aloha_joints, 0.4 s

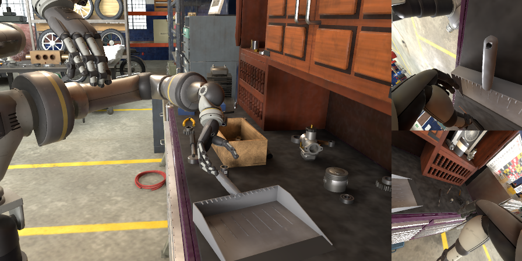R joints 139 11 -90 91 -79 92 -100, 425 77 373, 0 0 -100, 100 0 0, 81, tips 13 -10 103, 18 89 104, 3 90 105, -11 90 102, -24 88 86. L joints -18 92 22 103 125 -57 -151, 502 392 124, 88 -17 -44, 42 73 55, 51, tips 13 -7 105, 18 -71 105, 3 -71 106, -11 -72 102, -23 -73 92. Torso joints 353. Camera 927 -253 467, -59 74 -32, 78 63 0
[-0.321, 1.598, 0.391, 1.797, 2.176, -1.003, -2.627, 0.64, 0.013, -0.007, 0.105, 0.018, -0.071, 0.105, 0.003, -0.071, 0.106, -0.011, -0.072, 0.102, -0.023, -0.073, 0.092, 2.424, 0.201, -1.563, 1.589, -1.375, 1.614, -1.746, 1.00, 0.013, -0.010, 0.103, 0.018, 0.089, 0.104, 0.003, 0.090, 0.105, -0.011, 0.090, 0.102, -0.024, 0.088, 0.086, 0.353]

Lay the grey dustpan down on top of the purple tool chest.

[-0.320, 1.507, 0.577, 1.927, 2.054, -1.132, -2.422, 0.64, 0.013, -0.007, 0.105, 0.017, -0.071, 0.105, 0.004, -0.071, 0.106, -0.011, -0.072, 0.102, -0.023, -0.074, 0.092, 2.423, 0.200, -1.564, 1.590, -1.376, 1.613, -1.745, 1.00, 0.013, -0.010, 0.103, 0.018, 0.089, 0.104, 0.003, 0.090, 0.105, -0.011, 0.090, 0.102, -0.024, 0.088, 0.086, 0.354]
